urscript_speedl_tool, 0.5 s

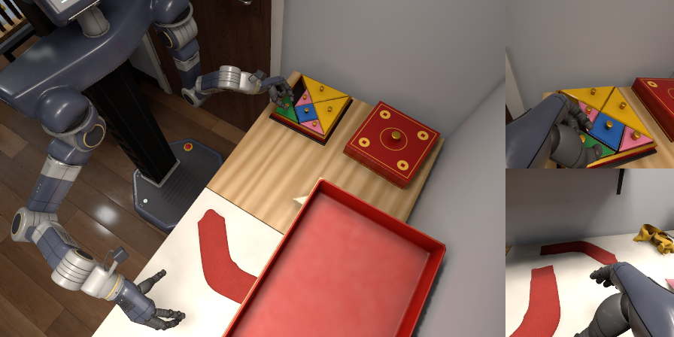R -239 876 78, 50 82 27, 47 0 -88, 96, tips 15 -12 123, 21 106 124, 4 106 125, -13 107 122, -28 104 102. L 88 934 707, 59 71 -39, -54 -3 -84, 14, tips 15 -27 124, 15 -67 125, 7 -45 70, -10 -41 62, -21 -40 57. Base. Camera 1806, -3 90 44, 100 4 0

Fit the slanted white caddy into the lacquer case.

speedl(in_tool([0.000, 0.000, 0.000, 0.00, 0.00, 0.00]), a=5) # right
rq_move(0) # right
set_thumb([0.000, 0.000, 0.000]) # right
set_index([0.000, 0.000, 0.000]) # right
set_middle([0.000, 0.000, 0.000]) # right
set_ring([0.000, 0.000, 0.000]) # right
set_little([0.000, 0.000, 0.000]) # right
speedl(in_tool([0.111, 0.138, 0.098, -0.48, 0.02, 0.48]), a=5) # left
rq_move(215) # left
set_thumb([0.000, 0.000, 0.000]) # left
set_index([0.000, 0.000, 0.000]) # left
set_middle([-0.001, 0.001, 0.005]) # left
set_ring([0.001, 0.000, 0.003]) # left
set_little([-0.001, 0.002, 0.004]) # left
set_base([0.000, 0.000, 0.000])
